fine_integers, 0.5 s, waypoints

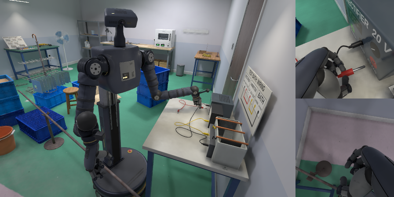R 433 -403 159, 31 55 -78, 7 -83 -56, 11, tips 17 29 106, 17 65 108, 7 43 74, -10 41 66, -21 39 60. L 426 593 32, 39 -3 -92, 34 -93 17, 2, tips 18 -34 106, 18 -58 108, 6 -45 63, -10 -43 56, -22 -42 51. Base. Camera 818 -643 699, -57 69 -44, 76 65 4
43260,-40310,15903,-25087,283,-4287,1071,1708,2876,10622,1739,6546,10794,658,4348,7385,-991,4052,6608,-2096,3942,5971,42557,59283,3229,29279,5678,5840,213,1763,-3406,10592,1849,-5765,10780,640,-4472,6293,-1011,-4307,5624,-2204,-4152,5115,0,0,0

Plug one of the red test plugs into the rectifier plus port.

43275,-40306,15900,-25087,283,-4285,1089,1714,2870,10623,1734,6538,10787,657,4355,7403,-996,4039,6591,-2067,3944,5973,43084,59468,3286,29242,6185,5869,4,1786,-3715,10473,1916,-5344,10565,640,-4473,6504,-1009,-4206,5738,-2104,-4152,5215,13,1,-5
